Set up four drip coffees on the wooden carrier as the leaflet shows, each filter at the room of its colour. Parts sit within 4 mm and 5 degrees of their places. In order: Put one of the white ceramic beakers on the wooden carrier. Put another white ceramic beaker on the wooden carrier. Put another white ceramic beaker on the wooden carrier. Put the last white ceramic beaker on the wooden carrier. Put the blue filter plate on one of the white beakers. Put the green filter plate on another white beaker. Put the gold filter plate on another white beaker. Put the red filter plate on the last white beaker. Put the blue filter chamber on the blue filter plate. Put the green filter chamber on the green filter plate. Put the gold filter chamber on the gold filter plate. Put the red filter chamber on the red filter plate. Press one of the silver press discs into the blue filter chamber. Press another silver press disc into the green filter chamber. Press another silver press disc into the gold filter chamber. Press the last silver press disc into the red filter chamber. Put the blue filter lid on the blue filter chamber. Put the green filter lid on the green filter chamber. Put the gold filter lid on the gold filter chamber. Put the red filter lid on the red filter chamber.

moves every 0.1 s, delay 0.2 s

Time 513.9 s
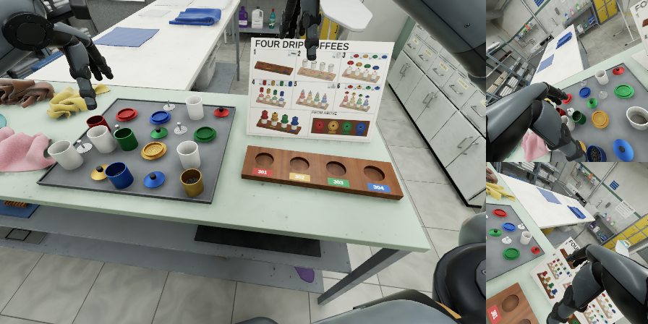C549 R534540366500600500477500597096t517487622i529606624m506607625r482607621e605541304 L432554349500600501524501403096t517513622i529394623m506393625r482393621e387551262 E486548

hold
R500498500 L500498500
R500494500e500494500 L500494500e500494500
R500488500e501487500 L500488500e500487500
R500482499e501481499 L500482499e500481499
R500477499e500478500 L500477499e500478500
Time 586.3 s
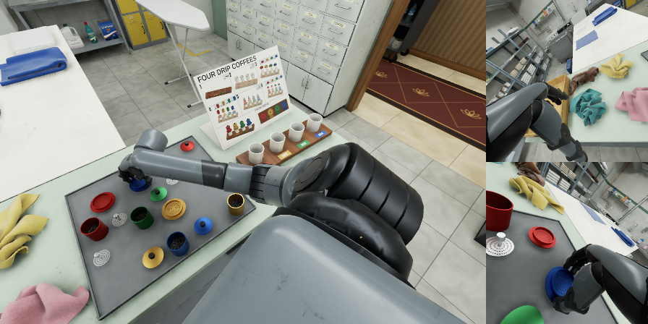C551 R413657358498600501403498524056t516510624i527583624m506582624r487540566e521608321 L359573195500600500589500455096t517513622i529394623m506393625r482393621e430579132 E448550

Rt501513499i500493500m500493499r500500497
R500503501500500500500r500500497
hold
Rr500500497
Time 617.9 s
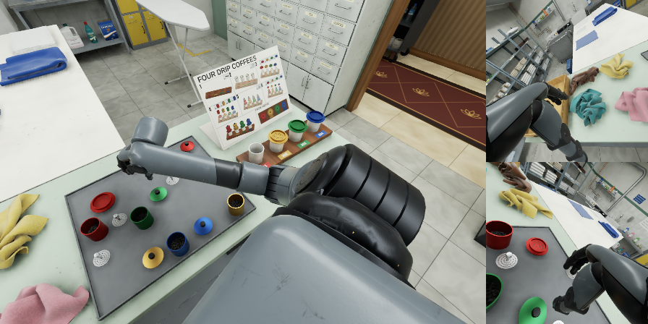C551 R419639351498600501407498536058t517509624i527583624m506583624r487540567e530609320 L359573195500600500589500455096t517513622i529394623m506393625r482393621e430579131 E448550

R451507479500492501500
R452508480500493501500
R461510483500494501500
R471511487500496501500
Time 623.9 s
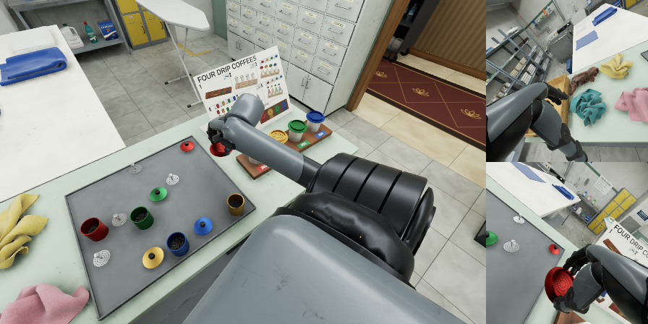C551 R489628374498600502439497579053t516511624i527581625m506580624r486543557e574606304 L359573195500600500589500455096t517513622i529394623m506393625r482393621e430579132 E448550

R550500518500508499500
R542504515500506499500
R532508511500504500500
R517512506500502500500
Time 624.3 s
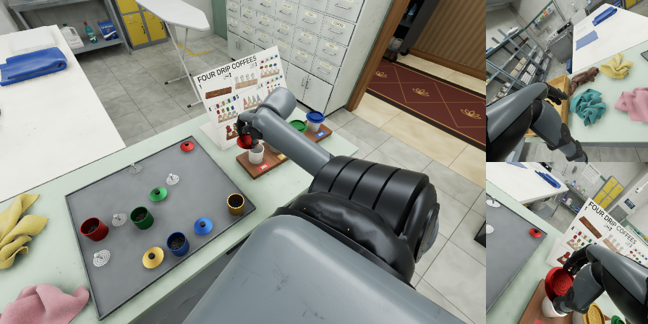C551 R511628382499600502449498586053t516511624i527581625m506580624r486543557e583603296 L359573195500600500589500455096t517513622i529394623m506393625r482393621e430579132 E448550

R505515501
R500512500
R500507500
R500503500
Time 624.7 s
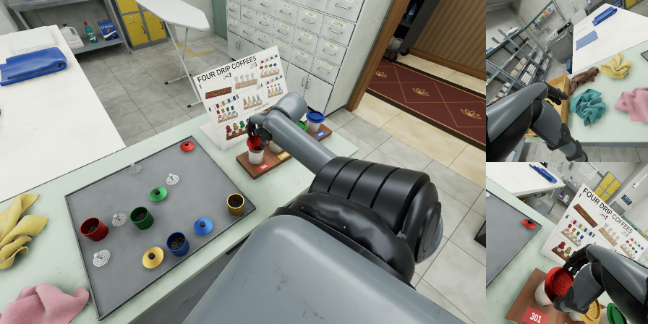C551 R518633384499600502451498587053t516511624i527581625m506580624r486543557e585603292 L359573195500600500589500455096t517513622i529394623m506393625r482393621e430579132 E448550

hold
hold
hold
R498505500
R498509500
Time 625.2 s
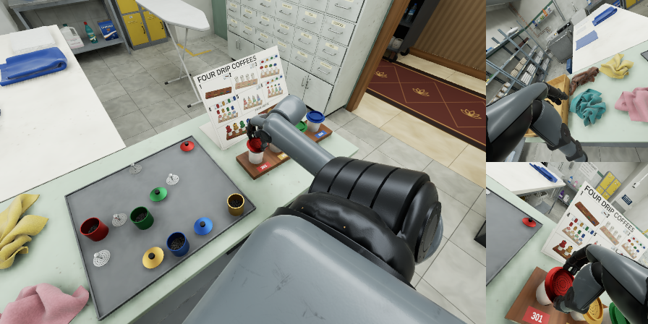C551 R518635384499600502451498587053t516511624i527581625m506580624r486543557e585603292 L359573195500600500589500455096t517513622i529394623m506393625r482393621e430579132 E448550

R499508500
R500506501
R500505501
R500505500
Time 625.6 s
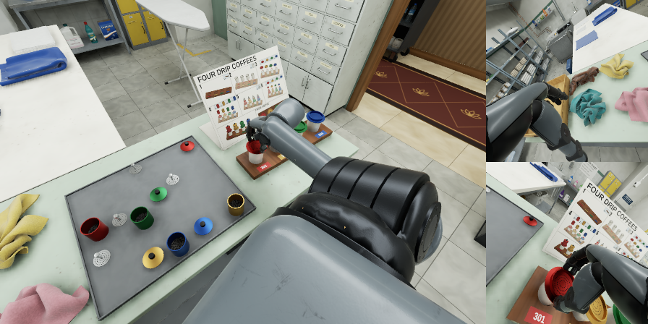C551 R517638384499600502451498587053t516511624i527581625m506580624r486543557e584604291 L359573195500600500589500455096t517513622i529394623m506393625r482393621e430579131 E448550

R500504500
R500503500
hold
R500501499
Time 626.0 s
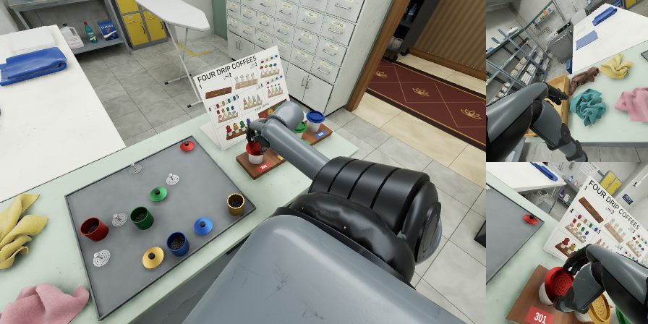C551 R517640384499600502451498587053t516511624i527581625m506580624r486543557e584604291 L359573195500600500589500455096t517513622i529394623m506393625r482393621e430579132 E448550

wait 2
Rt501510499i500495499m500496499
R500500500t500503500i500498500m500499500
R500499500t500499500i500501500m500501500
Rt500499500i500501500m500501500
Rt500498500i500502500m500502500
Rt500498500i500503500m500503500
Rt500496500i500503500m500503500
R500499500t500497500i500503500m500503500
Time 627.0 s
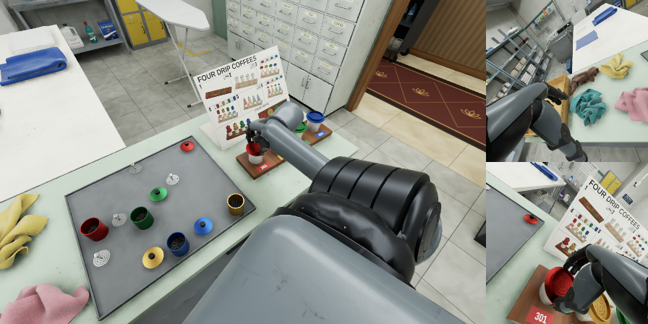C551 R517640384499600502451498587057t516509624i527583625m506582624r486543557e584604291 L359573195500600500589500455096t517513622i529394623m506393625r482393621e430579132 E448550

R500494500t501498500i500503500m500503500r500499505
R499488499m500503500r500497506
R496483495500498500500r500498507
R490480490500496500500r500499505
